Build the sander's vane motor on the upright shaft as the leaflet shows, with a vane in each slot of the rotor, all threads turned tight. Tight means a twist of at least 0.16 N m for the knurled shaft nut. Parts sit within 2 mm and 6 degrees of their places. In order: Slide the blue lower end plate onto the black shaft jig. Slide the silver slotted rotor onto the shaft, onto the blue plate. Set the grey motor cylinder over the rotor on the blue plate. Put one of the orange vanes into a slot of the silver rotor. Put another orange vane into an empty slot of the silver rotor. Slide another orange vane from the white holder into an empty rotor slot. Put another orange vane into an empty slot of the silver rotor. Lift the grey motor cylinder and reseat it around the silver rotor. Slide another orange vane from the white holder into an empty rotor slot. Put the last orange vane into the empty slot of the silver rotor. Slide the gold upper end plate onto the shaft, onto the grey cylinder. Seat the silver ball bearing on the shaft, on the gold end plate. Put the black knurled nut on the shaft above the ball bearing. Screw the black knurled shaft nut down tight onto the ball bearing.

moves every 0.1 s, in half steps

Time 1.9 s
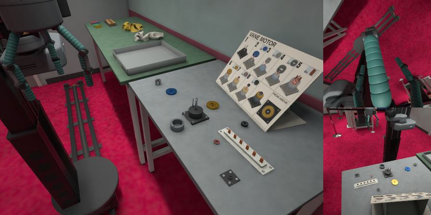C537 R437555349500600500543500410128e399459389

hold
B500497500
B500490500
B500481500
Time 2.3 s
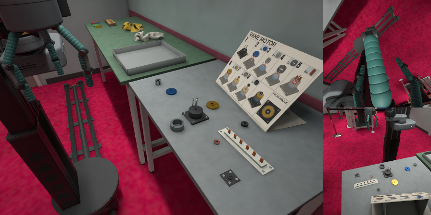C537 R438554349500600499543499410128e400459388

B500471500
B500461500
B500453501
B500447501
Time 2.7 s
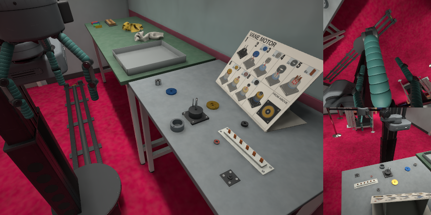C537 R446554331500600500543499410128e406459373

B500441501
B500437500
B499434500
B499432500
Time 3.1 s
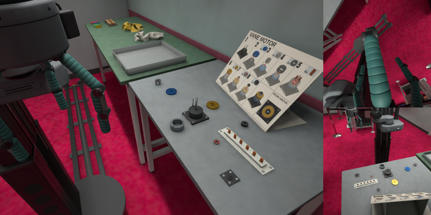C537 R458555306500600500543500410128e418459349

B500431501
B500432501
B500435501
B500440500
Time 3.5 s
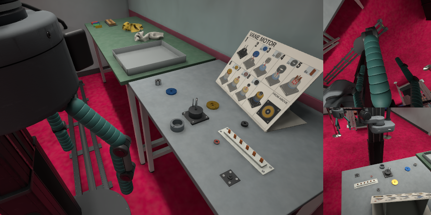C537 R471555279500600500543500410128e430459322

B499445500
B499451501
B500458501
B500466500
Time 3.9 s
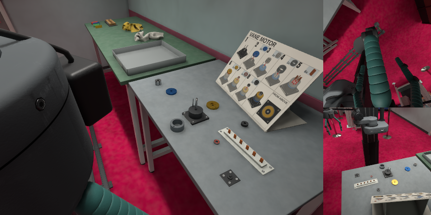C537 R479555261500600500543500410128e440459302

B500476500
B500486500
B500495500
hold
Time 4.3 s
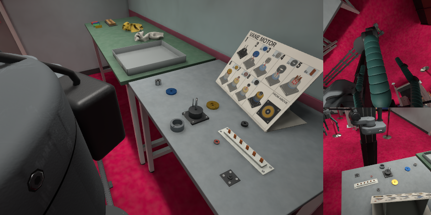C537 R481555256500600500543500410128e443459296

hold
hold
hold
R500502498
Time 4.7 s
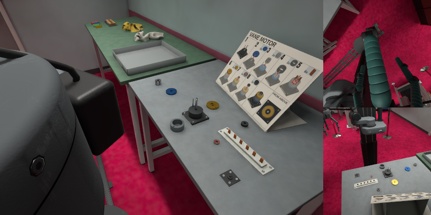C537 R481555257500600500543500410128e443459296

R500510500e500512500
R500528502e500528500
R500542500e500540500
R500550500e502542498
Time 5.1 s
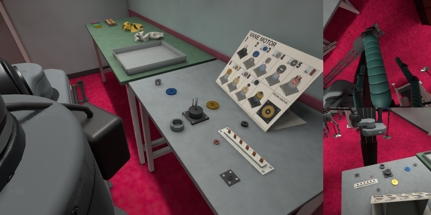C537 R481562257500600500543500410128e443464296

R500548500e502542498
R500544500e500542500
R500534500e498542502
R500518500e496530504
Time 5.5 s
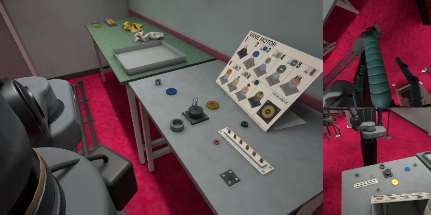C537 R481570257500600500543500410128e443473296

hold
hold
hold
hold
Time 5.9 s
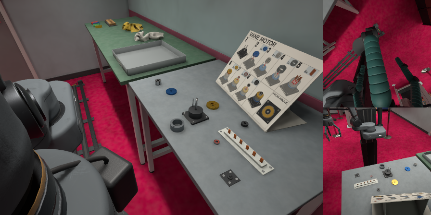C537 R481570256500600500543500410128e443474296

R503502518
R509502541
R516502571
R522504595
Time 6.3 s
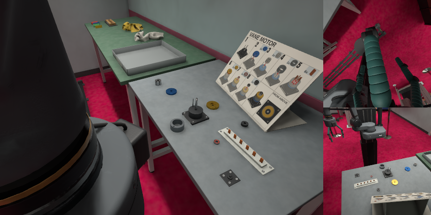C537 R484571268500600499543499410128e442474301

R525504608
R525504612
R525506614
R527506616
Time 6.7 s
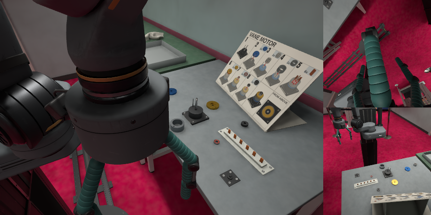C537 R488572289500600499543499410128e440473313

R527504614
R525504614
R525506614
R525506614
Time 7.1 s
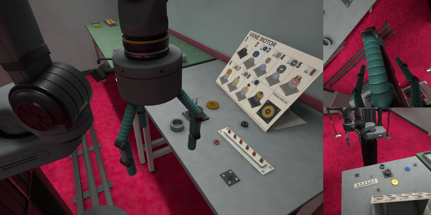C537 R495573317500600499543499410128e441473322

R527504614
R527504616
R527504616
R527504614
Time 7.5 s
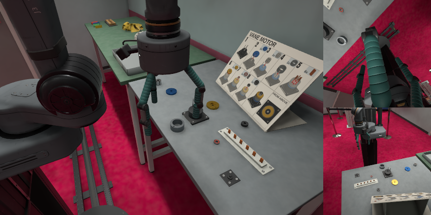C537 R500574342500600499543499410128e448473331

R527504614
R527506614
R527506616
R527504616
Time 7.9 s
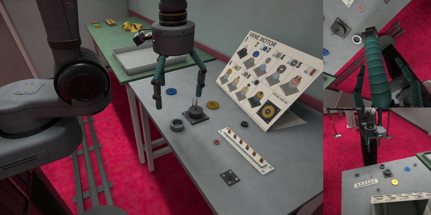C537 R505575364500600499543499410128e458473343

R527504614
R527504614
R529504614
R529504614
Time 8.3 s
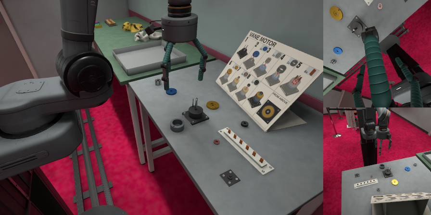C537 R511576393500600499543499410128e468475360

R529506610
R526504602
R520504579
R514502551
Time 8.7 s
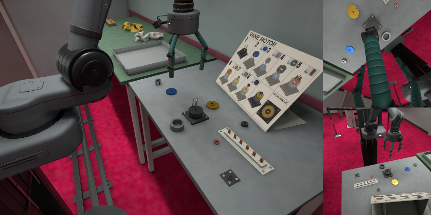C537 R516577412500600499543499410128e475480375

R510500523
hold
R504500500
hold
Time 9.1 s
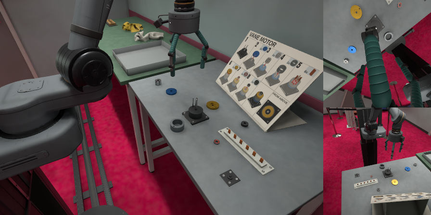C537 R517577414500600500543500410128e476481377

R500500500
hold
hold
hold
R500518500500500500460
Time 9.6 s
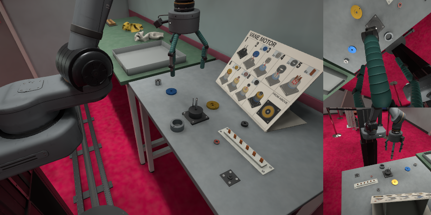C537 R517577414500600500543500410128e476481377

R500538500500500500460
R502558500500500500460
R502564502500500500460
R500542502500500500460
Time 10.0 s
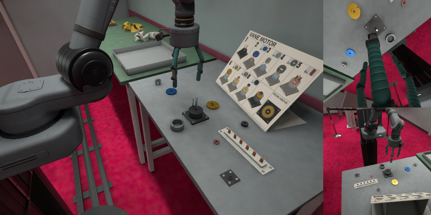C537 R517590414500600499543500410100e480484380

R497514510500500500468
R493498535
R487498561
R483514588
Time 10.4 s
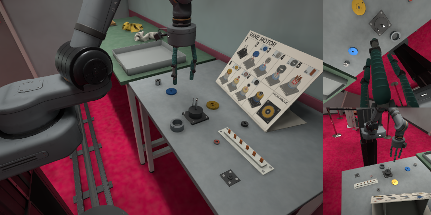C537 R515590424500600500543500410072e480486385

R482532602
R480544606
R480550602
R484558598
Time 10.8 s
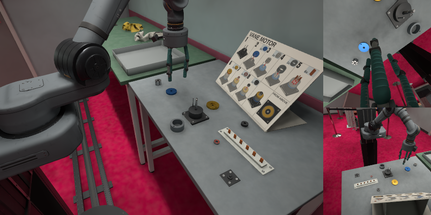C537 R510600446499600499543499410072e480495403

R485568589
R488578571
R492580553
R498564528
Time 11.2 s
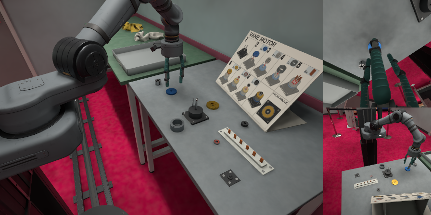C537 R507616460499600498543499410072e481510417

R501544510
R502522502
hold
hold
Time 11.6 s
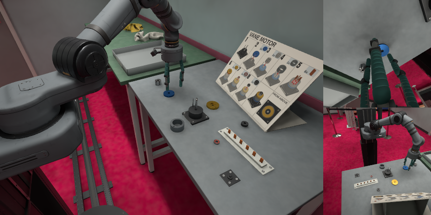C537 R508620460500600500543500410072e482514419

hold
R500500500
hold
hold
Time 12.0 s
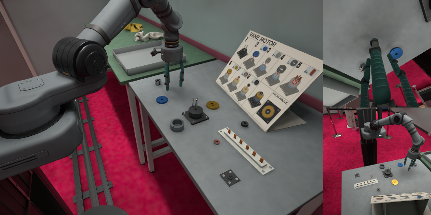C537 R508620461500600500543500410072e482513419

hold
R493488493
R487478483
R471482464
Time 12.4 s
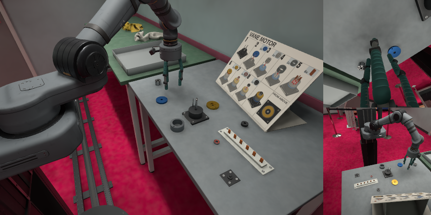C537 R506618458500600500543500410072e481510418

R460496449
R469512458500500500500
R482520477
R493516493
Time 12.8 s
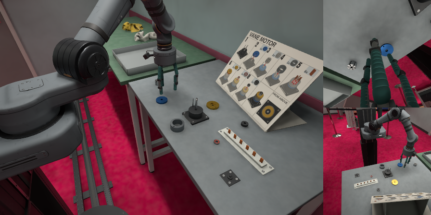C537 R500620450500600500543500410072e478504414

hold
R500500500
hold
R500498498
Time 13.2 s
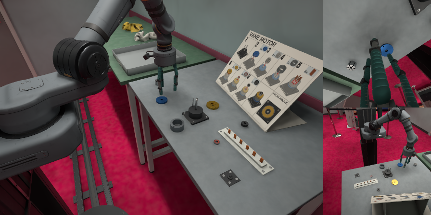C537 R500620450500600500543500410072e479505414

R498488494
R491480487
R478484470
R468498456
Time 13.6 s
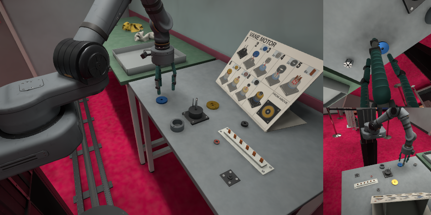C537 R496617446500600500543500410072e477501411

R477512464
R488520479
R496516494
hold
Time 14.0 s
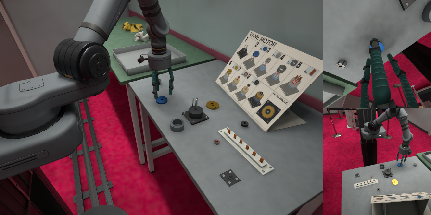C537 R494621442500600500543500410072e476500410

R500500500
hold
R500504500
R500522500
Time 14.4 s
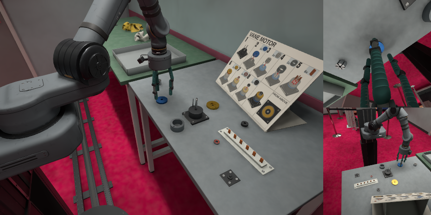C537 R494621442500600500543500410072e477500410

R500540500
R500544502
R500534502
R500518500
